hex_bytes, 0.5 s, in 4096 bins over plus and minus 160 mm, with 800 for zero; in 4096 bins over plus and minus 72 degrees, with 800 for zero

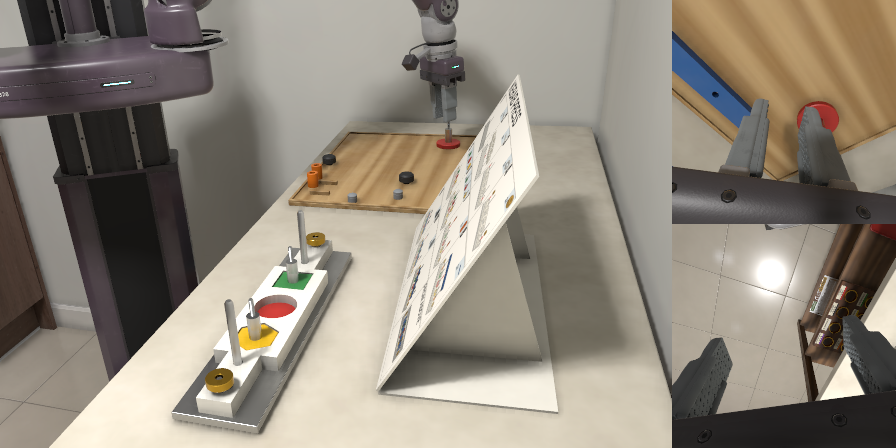R -490 154 746, 0 100 0, 98 0 22, 94. L 215 360 1304, 8 100 3, -45 1 89, 28. Base. Camera 465, -2 42 91, 100 6 0

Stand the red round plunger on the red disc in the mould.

8048017FF8008008000005AEA478438037F47B3B4B800800800
